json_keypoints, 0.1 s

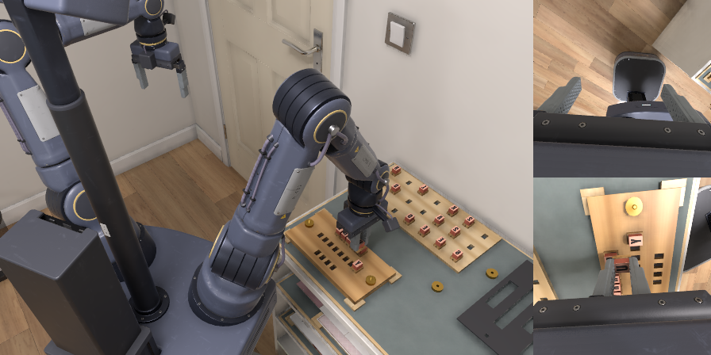R 302 -368 89, 0 -1 -100, -87 50 -1, 19. L 405 186 332, 0 0 -100, 0 -100 0, 110. Base. Camera -423 -508 984, 65 33 -68, 41 -91 -5
{"right": {"points": [301.8, -367.1, 208.7, 319.0, -377.6, 88.8, 285.3, -358.2, 88.6]}, "left": {"points": [404.8, 186.2, 452.3, 404.5, 121.3, 332.3, 404.5, 251.3, 332.3]}, "base": [0.0, 0.0, 0.000]}

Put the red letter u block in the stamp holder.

{"right": {"points": [282.7, -356.7, 192.1, 291.2, -362.0, 72.1, 273.9, -352.0, 72.1]}, "left": {"points": [404.9, 186.1, 452.2, 404.8, 121.2, 332.2, 404.8, 251.2, 332.2]}}
